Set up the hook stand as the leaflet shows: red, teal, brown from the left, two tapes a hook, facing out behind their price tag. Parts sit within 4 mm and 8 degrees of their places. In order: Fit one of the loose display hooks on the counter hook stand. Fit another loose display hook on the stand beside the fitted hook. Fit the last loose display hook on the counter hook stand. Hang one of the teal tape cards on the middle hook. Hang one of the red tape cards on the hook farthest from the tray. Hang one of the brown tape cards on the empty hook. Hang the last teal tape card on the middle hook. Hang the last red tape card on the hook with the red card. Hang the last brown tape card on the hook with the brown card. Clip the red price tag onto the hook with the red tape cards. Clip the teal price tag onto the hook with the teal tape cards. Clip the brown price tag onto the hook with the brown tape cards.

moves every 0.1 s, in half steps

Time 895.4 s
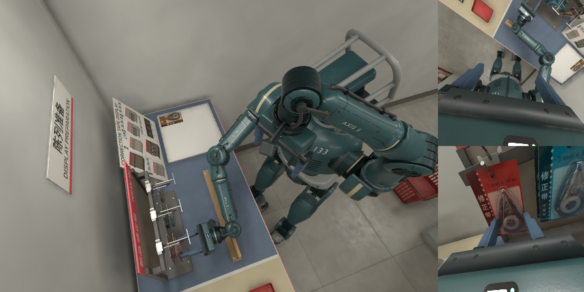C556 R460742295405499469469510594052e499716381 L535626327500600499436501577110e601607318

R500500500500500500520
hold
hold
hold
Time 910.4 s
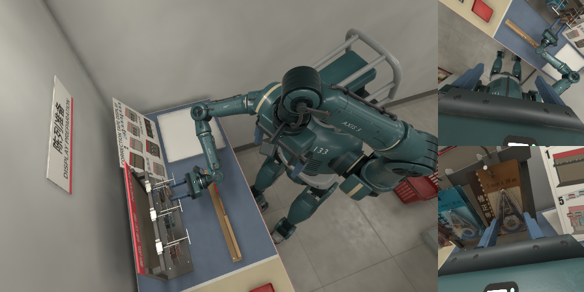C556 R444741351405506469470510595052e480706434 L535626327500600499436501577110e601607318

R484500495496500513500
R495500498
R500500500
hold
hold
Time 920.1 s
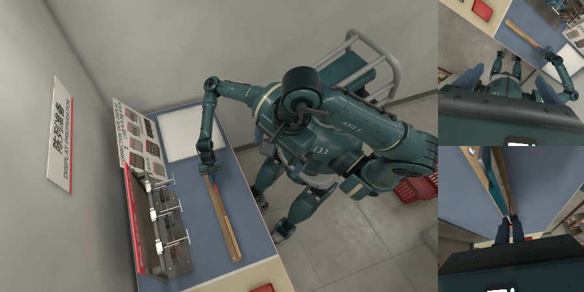C556 R494765370518582446595500532008e495701471 L535626327500600499436501577110e601607318

hold
R503498501
R502482499
R504462498
R514442488
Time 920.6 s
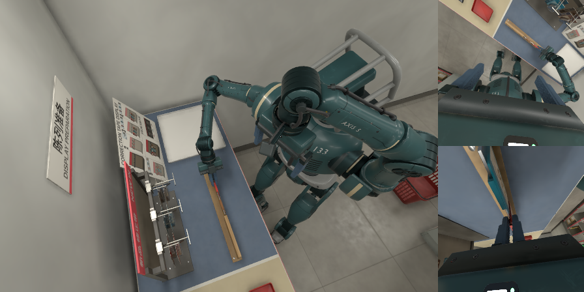C556 R494762369518582446595500532008e494699472 L535626327500600499436501577110e601607318

R522426473e487490489
R518420452500498500500e478510466
R508420433e469528440
R494424418e461532421
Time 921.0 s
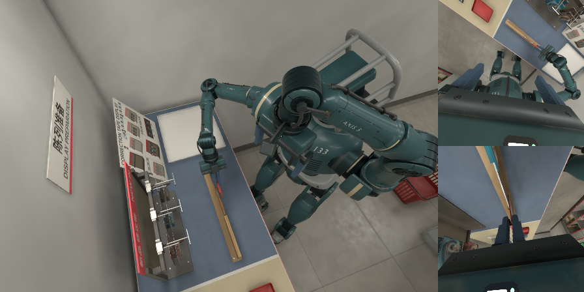C556 R498744360519582446595500533008e490701465 L535626327500600499436501577110e601607318

R480430413498500501500e463530407
R472436411e466522403
R468440411498500501500
R466442412
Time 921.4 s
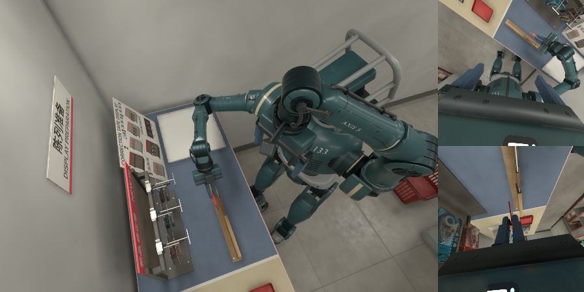C556 R492730341519582445594501533008e482705443 L535626327500600499436501577110e601607318

R465442410497500504500
R467442409
R468442408499502503500
R468444411
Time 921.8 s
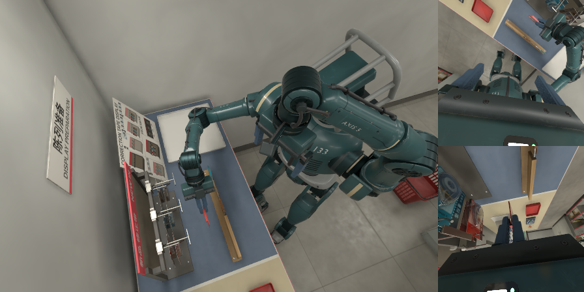C556 R485718323518581445594502533008e478702420 L535626327500600499436501577110e601607318

R467446414499502503500
R467456432
R469470457
R479486481498502501500
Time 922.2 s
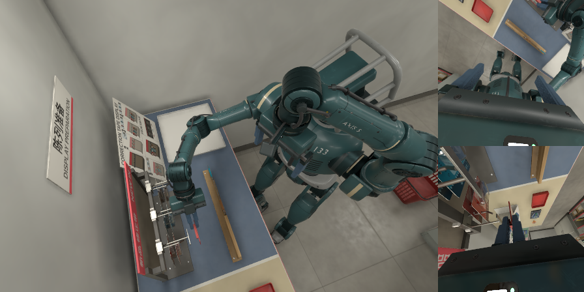C556 R478707306516582445595503532008e479694404 L535626327500600499436501577110e601607318

hold
R497500499
hold
hold
hold
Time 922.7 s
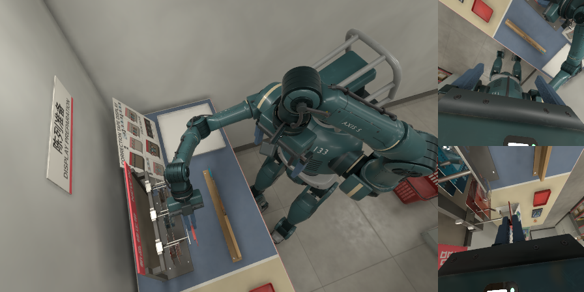C556 R477707305516582444595504532008e479694403 L535626327500600499436501577110e601607318

R487502497
R478506491502502499500
R477508490
R480512492
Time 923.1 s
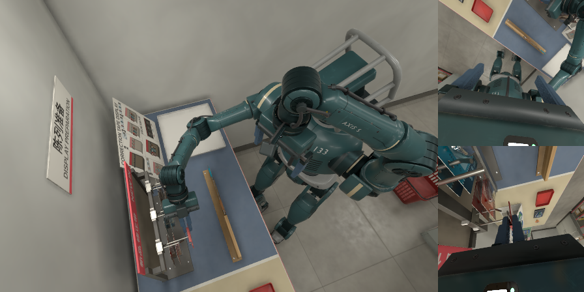C556 R472708304516582445595503531008e480693402 L535626327500600499436501577110e601607318

R489514497
R496518500
R497520499
R497518499
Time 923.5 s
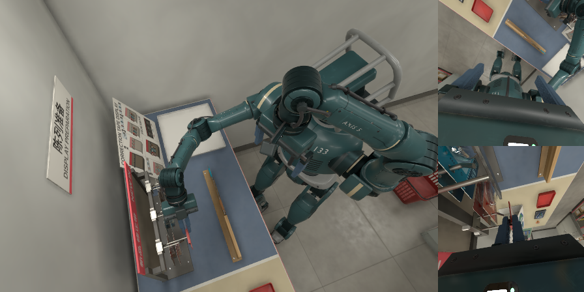C556 R472712303516582445595503531007e480695401 L535626327500600499436501577110e601607318

R497512499
hold
hold
R497502499500500500522
hold
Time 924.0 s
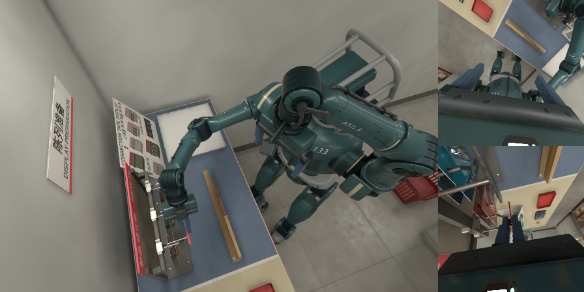C556 R472713303516582445595503531008e480696402 L535626327500600499436501577110e601607318

hold
hold
hold
hold
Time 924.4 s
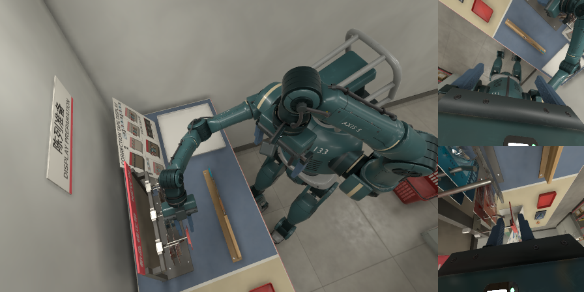C556 R471713303516582445595503531029e480696402 L535626327500600499436501577110e601607318

R501496502
R505480502
R513464504e495480503
R543470518e491488518
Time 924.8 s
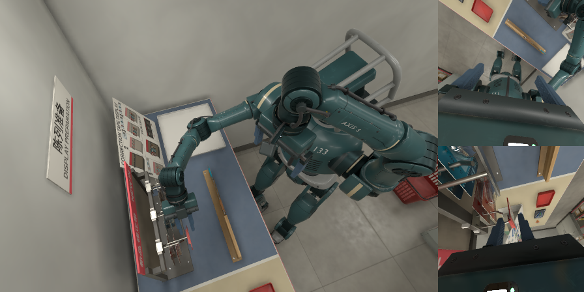C556 R473709304516582445595503531029e480694402 L535626327500600499436501577110e601607318

R566488536
R556516561
R531534583
R514544592
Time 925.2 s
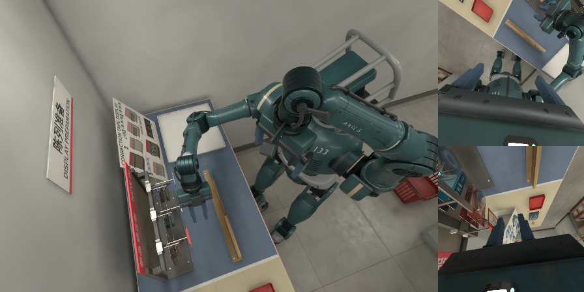C556 R484711316515582445595503531029e478698415 L535626327500600500436501577110e601607318

R507546593501498497500
R505548592
R503548593
R501548594
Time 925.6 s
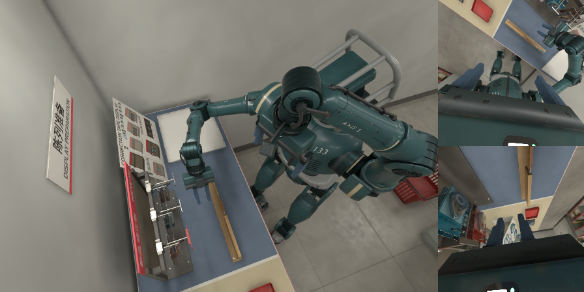C556 R485720334516582445595502531029e480703437 L535626327500600500436501577110e601607318

R500546592
R502546591
R502548591501500497500
R500548592
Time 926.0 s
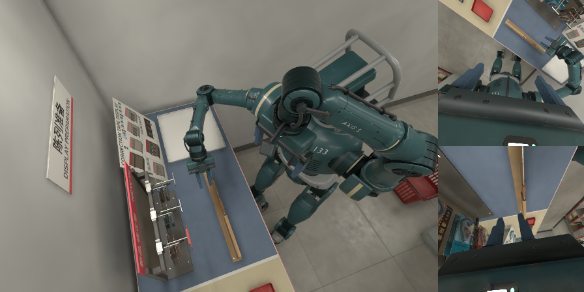C556 R486732357517582445595502531029e487700460 L535626327500600500436501577110e601607318

R499548590
R499550590
R500552588502498499500
R501554585
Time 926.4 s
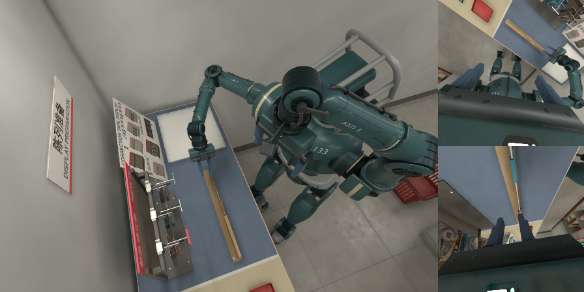C556 R486743376517582445595501532029e497686478 L535626327500600500436501577110e601607318

R501552580502500499500
R499544564
R499534541
R500520518
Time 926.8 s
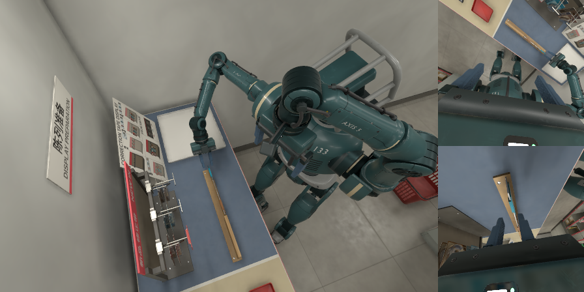C556 R486751389518582445595501531029e501675483 L535626327500600500436501577110e601607318

R501508506
hold
hold
hold
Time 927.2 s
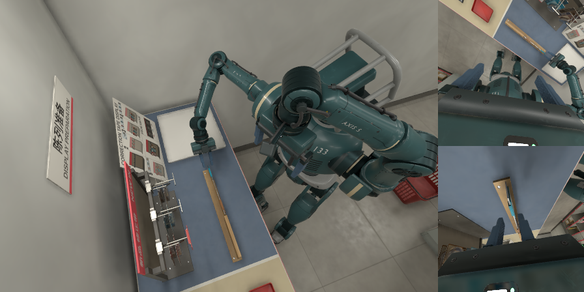C556 R486753391518582446595500531029e501675483 L535626327500600499436501577110e601607318

R504514498499500498497
R505530497
R506540499500500500497
R504542500500500500497
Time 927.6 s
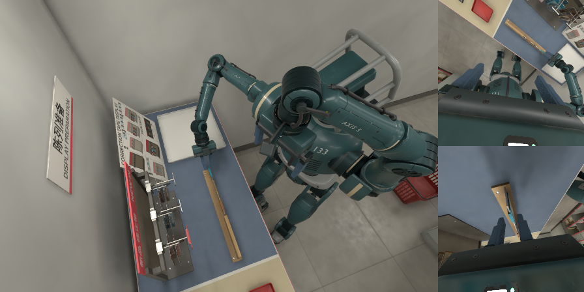C556 R487760390518582445595500531024e500678482 L535626327500600499436501577110e601607318

R503538501
R500530500500500500497
R500518500
hold
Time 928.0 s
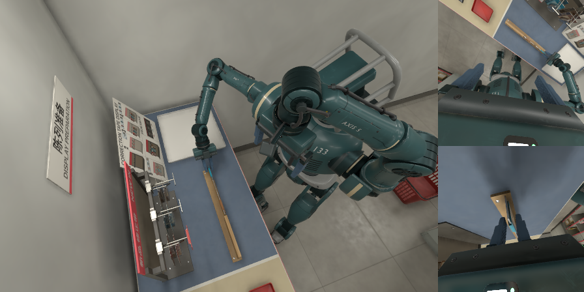C556 R487765390518582445595500531020e499682481 L535626327500600499436501577110e601607318

hold
hold
R498500501501500502497
hold
R500500500500500500497
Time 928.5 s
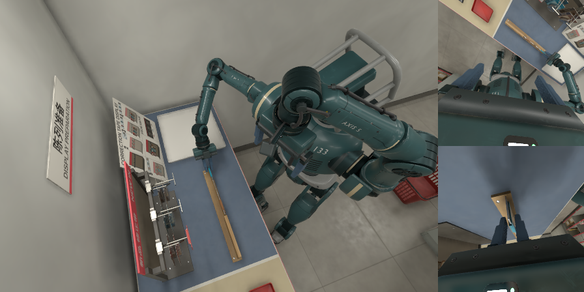C556 R487765390518582446595500531017e499682481 L535626327500600499436501577110e601607318

hold
R500500500500500500497
hold
R500500500500500500497
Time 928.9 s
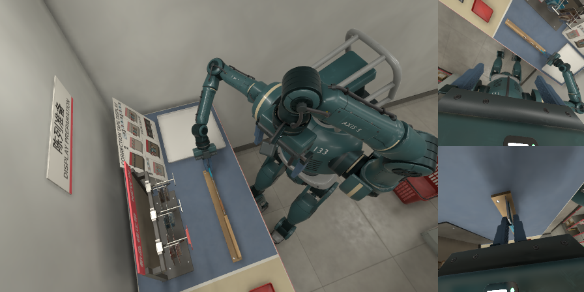C556 R487765390518582446595500531011e499682481 L535626327500600499436501577110e601607318

hold
R502500499500500500497
hold
R502490499
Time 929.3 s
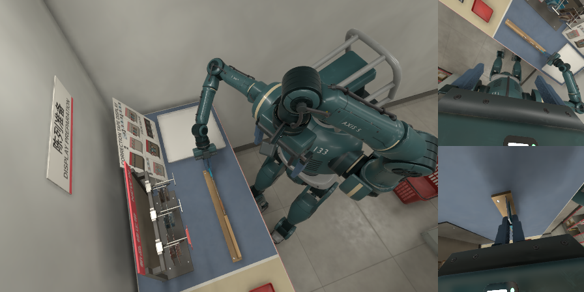C556 R487765390518582446595500531008e499682481 L535626327500600499436501577110e601607318

R503472501
R509452495
R517436485
R521422467499498498500
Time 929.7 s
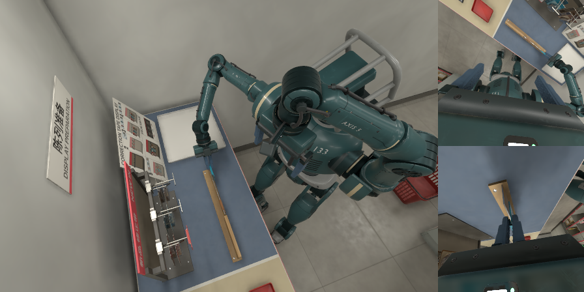C556 R489756389518582446595501531008e501677482 L535626327500600499436501577110e601607318

R515418447
R505422432
R490426424498500501500
R478430419e457574443
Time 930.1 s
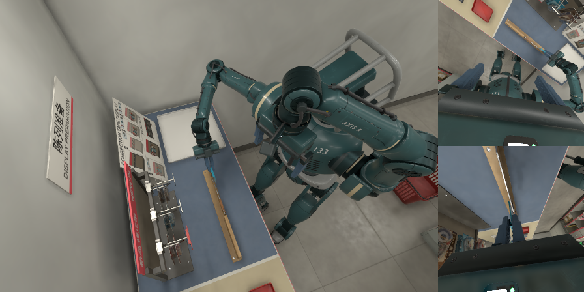C556 R491740378519582446595500532007e497685478 L535626327500600499436501577110e601607318

R470434416498502501500e452570424
R467438418499502503500e452556415
R465442419
R461440416
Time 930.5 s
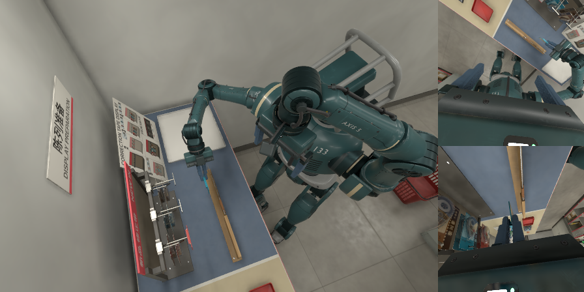C556 R483724358517582445595501532007e486698460 L535626327500600499436501577110e601607318

R461442416499500503500
R460444417
R457446421
R459454433
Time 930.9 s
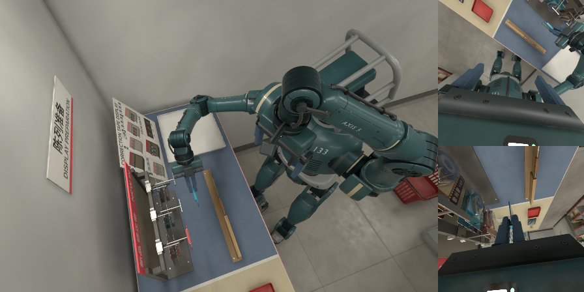C556 R474712340517582445595502532007e478699437 L535626327500600499436501577110e601607318

R463466454
R474480475499500503500
R488492490
hold
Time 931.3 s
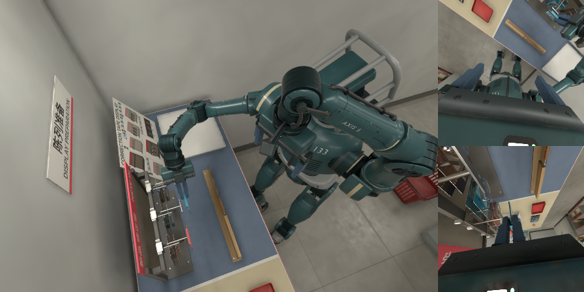C556 R468707333516582445595503532007e477696428 L535626327500600499436501577110e601607318

hold
R500502500500502500500
hold
hold
hold
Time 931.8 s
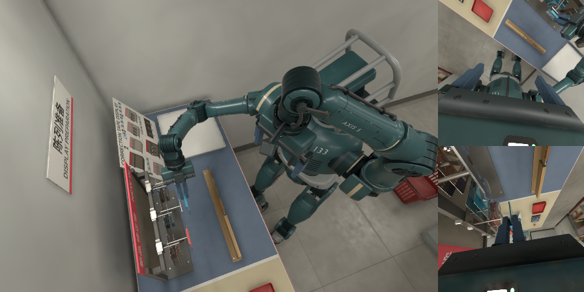C556 R468707333515582445595503531007e477697428 L535626327500600499436501577110e601607318

R487504497
R477508494
R475510490
R479510490
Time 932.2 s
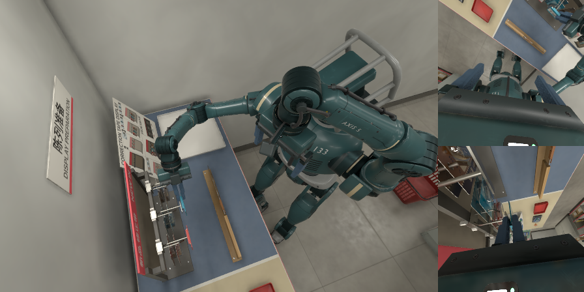C556 R464708332516582445595503531007e477697426 L535626327500600499436501577110e601607318

R487514496
R495518498
R497520499
R500518500
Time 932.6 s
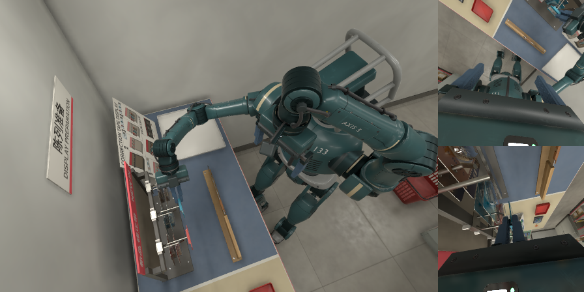C556 R463712331516582445595503531007e477698426 L535626327500600499436501577110e601607318

R500512500
hold
hold
R500502500500500500522
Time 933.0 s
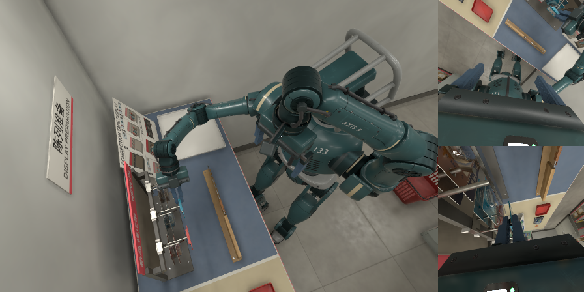C556 R463713331515582445595503531007e477699426 L535626327500600499436501577110e601607318

hold
hold
hold
hold
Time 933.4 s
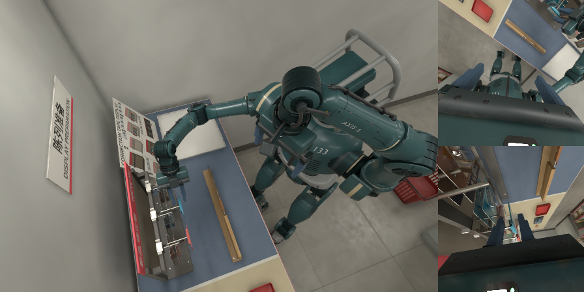C556 R463713331515582445595503531029e477699426 L535626327500600499436501577110e601607318

hold
R503488501
R508468503
R533464512
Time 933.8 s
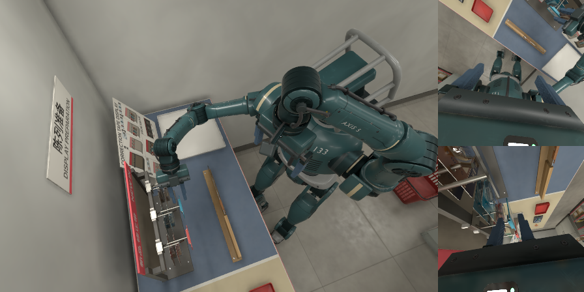C556 R464709331515582444595504531029e477698426 L535626327500600499436501577110e601607318

R569482525
R587516534501500497500e507512553
R582550537
R570574536
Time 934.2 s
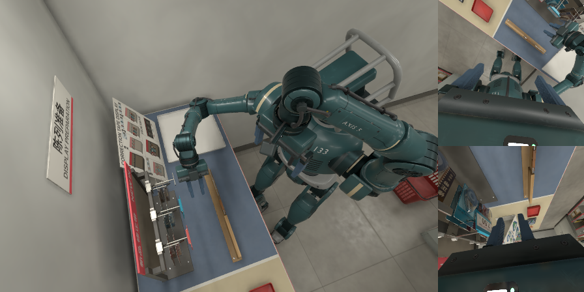C556 R482715339516582445595503531029e479700436 L535626327500600500436501577110e601607318

R560586534501498497500
R553590533
R550594531501500497500
R545596526501500497500
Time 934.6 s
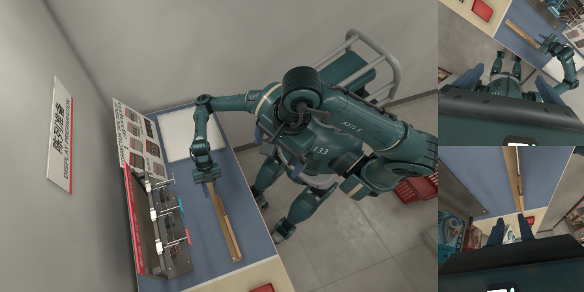C556 R493735345517582445595501531029e484707448 L535626327500600500436501577110e601607318

R541596524
R532588519
R523566513
R512540505
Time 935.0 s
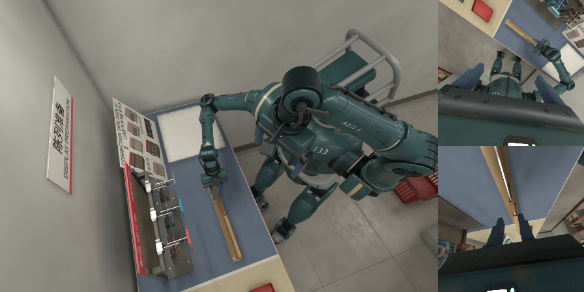C556 R499752349518582445595501531029e489712454 L535626327500600499436501577110e601607318

R504518503502500499500
hold
hold
hold
hold
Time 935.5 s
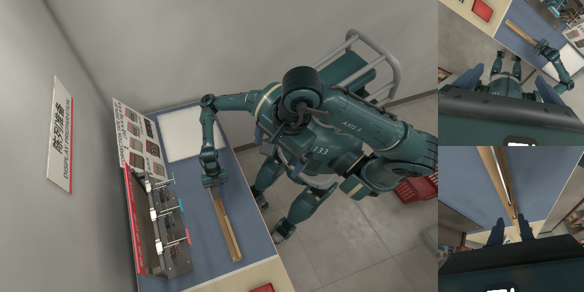C556 R500753349518582446595500531029e489713454 L535626327500600499436501577110e601607318

R504514498500500500497
R507530496
R508542498500500500497e504510500
R504544500500500500497
